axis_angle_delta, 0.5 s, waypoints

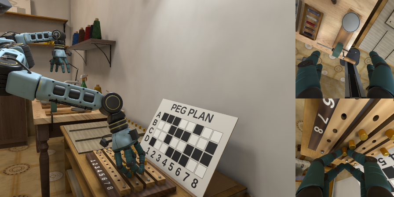R 152 -757 65, 7 -44 -90, 99 15 0, 9, tips 19 -13 130, 19 12 131, -19 6 128, -19 -6 128. L 479 110 340, 0 0 -100, 0 -100 0, 112, tips 19 66 131, 19 -66 131, -19 -66 131, -19 66 131. Base. Camera -326 -1101 383, 83 54 -15, 55 -84 4

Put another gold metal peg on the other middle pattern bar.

right position: 0.0 0.0 0.0; gripper: 2.4; thumb: -0.1 -0.7 0.1; index: 0.0 0.8 0.0; middle: 0.0 1.2 0.2; ring: 0.0 -1.1 0.2
left position: 0.1 0.0 0.0; rotation: -0.83 -0.49 0.25 0.1
base: 0.0 0.0 0.0
